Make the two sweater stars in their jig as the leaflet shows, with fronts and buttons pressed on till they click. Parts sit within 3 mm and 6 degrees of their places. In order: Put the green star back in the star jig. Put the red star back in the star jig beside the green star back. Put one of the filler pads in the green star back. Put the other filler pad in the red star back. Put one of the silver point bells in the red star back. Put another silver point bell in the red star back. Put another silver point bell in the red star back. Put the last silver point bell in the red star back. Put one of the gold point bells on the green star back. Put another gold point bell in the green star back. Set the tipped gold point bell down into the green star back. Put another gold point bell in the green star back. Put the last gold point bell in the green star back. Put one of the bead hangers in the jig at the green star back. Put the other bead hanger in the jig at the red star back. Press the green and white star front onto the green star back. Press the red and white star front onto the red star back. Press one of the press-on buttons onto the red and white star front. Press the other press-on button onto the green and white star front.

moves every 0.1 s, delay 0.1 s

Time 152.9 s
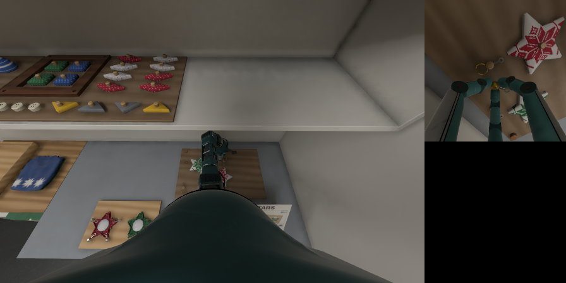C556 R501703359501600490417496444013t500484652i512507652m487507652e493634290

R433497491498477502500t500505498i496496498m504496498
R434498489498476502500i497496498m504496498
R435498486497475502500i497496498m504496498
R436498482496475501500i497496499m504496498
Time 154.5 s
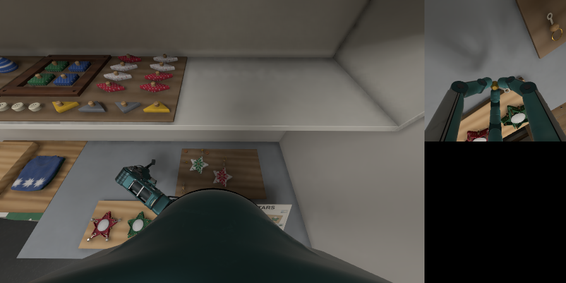C556 R406699307511599492549488414013t500484652i512507652m487507652e466639262

R466497444499475507500t500505497i497496498m503496498
R469502444500475506500i497496498m503496498
R472507446501474506500i497497498m504495498
R478513453502476505500i497497498m504495498
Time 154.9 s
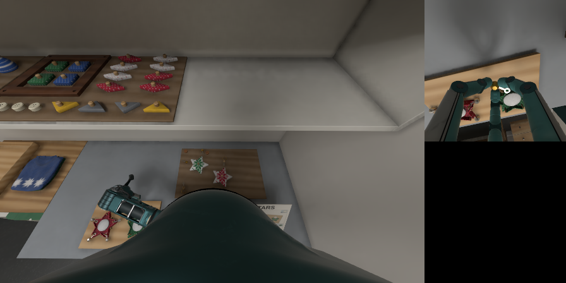C556 R391699284504600496578494438013t500484651i512507652m487508652e466641254

R484515463503480504500i497497498m504495498
R491513478502488503500i497497498m504495497
R496509491501495501500i497497498m504495497
R499505499t500504498i497497498m504495497
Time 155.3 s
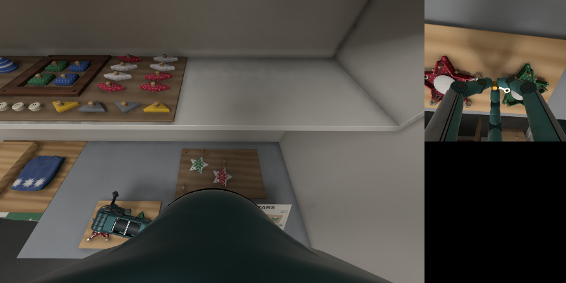C556 R385705270500600500591500459013t500484651i512507652m487507652e466641251

R500502501499500501500i497497499m504495498
Ri497497499m503495498
Rt500505498i497496498m503495498
Ri497496498m504495498
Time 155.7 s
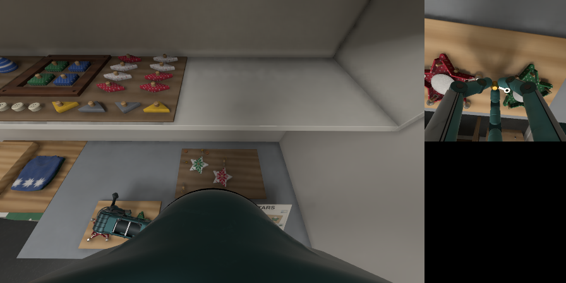C556 R385706270500600500592500460013t500484651i512507652m487507652e466641251

Ri497496498m504495498
Ri498497498m504495497
Ri498497498m504495497
Ri497497498m504495497
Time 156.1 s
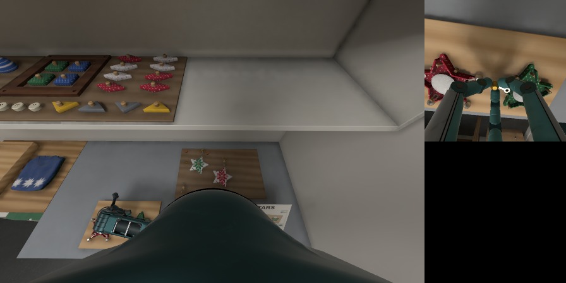C556 R385706270500600500592500460013t500484651i512507652m487507652e466641251

R500501501501500499500i497496499m503495498
R499503501501501499500i497496499m503495498
R499506500i497496499m503495498
R500509500i497496498m504495498
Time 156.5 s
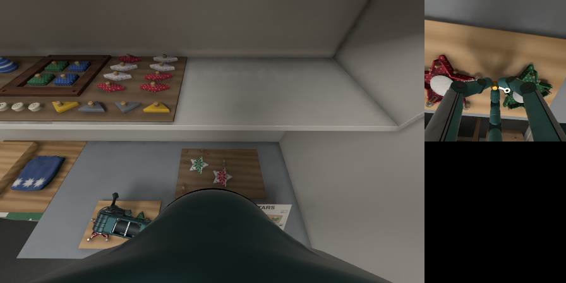C556 R385707270500600500591500459013t500484651i512507652m487507652e465641251

R501509500i497496498m504495498
R500507500i497496498m504495498
R500505500i498497498m504495497
R500503500i498497498m504495497
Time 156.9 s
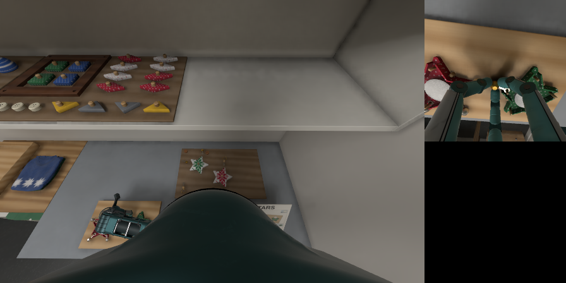C556 R385710270500600500591500459013t500484651i512507652m487507652e465640251

Ri498496498m504495497
Ri497496498m503495497
Ri497496498m503495497
Ri497496498m503495498
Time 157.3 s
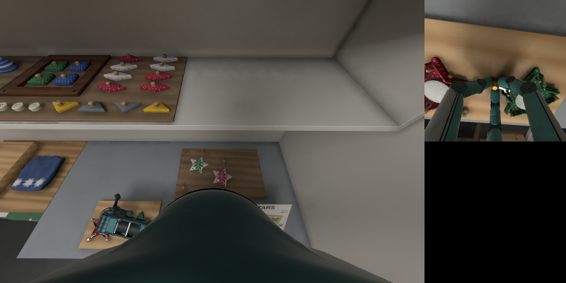C556 R385711270500600500591500459013t500484651i512507652m487507652e465640251

Rt500503499i498497499m503496499
Rt500501500i499499500m501499500
Rt500499500i501500500m499500500
Ri501501500
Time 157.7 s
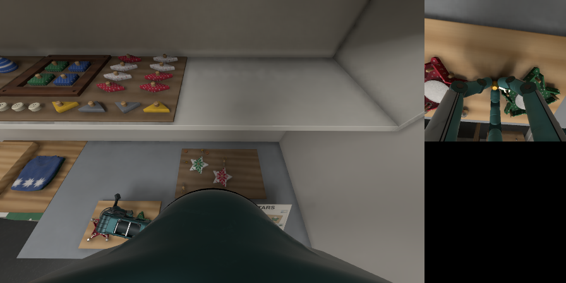C556 R385711270500600500591500459015t500483652i513507652m486508652e465640251

hold
hold
hold
R500499500
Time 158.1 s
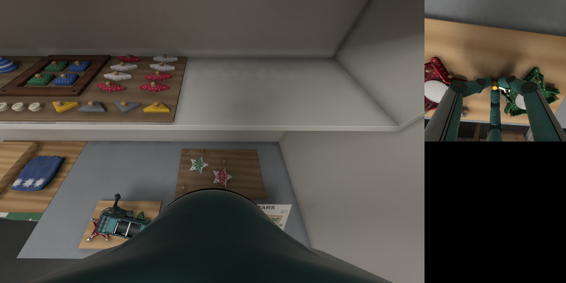C556 R385711270500600500591500459016t500483652i514508652m486508652e465640251

R500494500e500494500
R500486500m500500499e500485500
R500479500e500479500
R500478500e500478500
